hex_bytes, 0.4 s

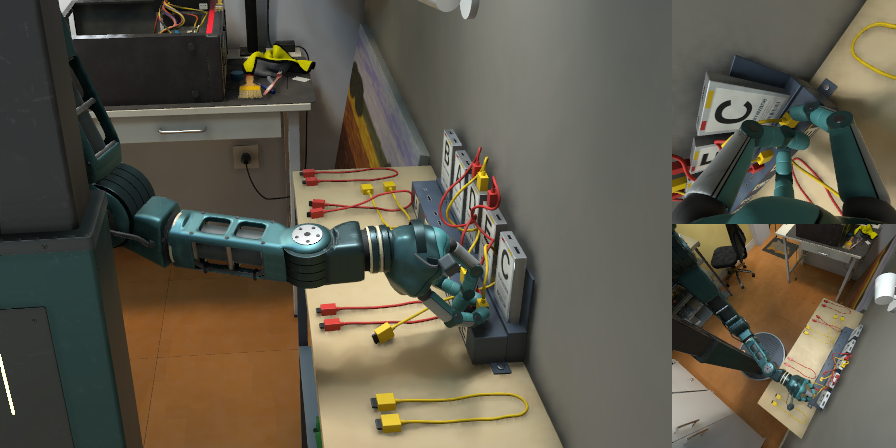R 190 612 909, 79 61 9, -60 80 -5, 21, tips 0 22 124, 15 9 150, -15 9 151. Base. Camera 688, 0 48 88, 100 0 0

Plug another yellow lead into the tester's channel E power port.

7FF84285D7FD7C9835F4A800800800800800800800800800800800800
